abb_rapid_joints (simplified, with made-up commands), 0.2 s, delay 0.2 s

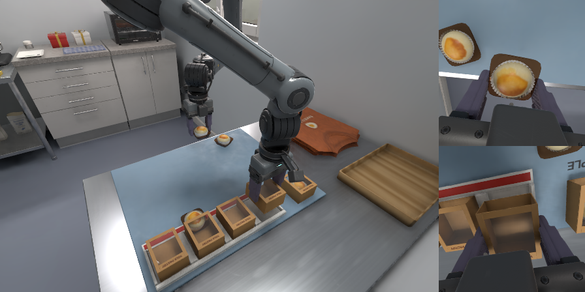R joints 73 11 -116 65 -57 -3 -19, 504 -96 92, 0 0 -100, 25 97 0, 68. L joints -5 17 -70 111 12 -94 40, 154 -19 94, 0 0 -100, -32 -95 0, 61. Torso joints 602. Base. Camera 688 -473 532, -55 58 -59, 72 69 1
T_ROB_R: MoveAbsJ [73.5,11.0,-116.4,64.9,-56.9,-2.8,-18.6], v10, fine, tool0;
T_ROB_R: g_MoveTo 68.5;
T_ROB_L: MoveAbsJ [-5.0,17.1,-70.4,111.2,12.4,-93.5,40.2], v10, fine, tool0;
T_ROB_L: g_MoveTo 60.7;
Set_torso [602.3];
Set_base [0.0,0.0,0.0];

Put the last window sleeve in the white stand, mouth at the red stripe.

T_ROB_R: MoveAbsJ [69.4,8.3,-117.8,58.0,-53.6,-2.2,-21.4], v150, fine, tool0;
T_ROB_R: g_MoveTo 66.0;
T_ROB_L: g_MoveTo 56.7;
Set_base [0.1,0.0,0.0];
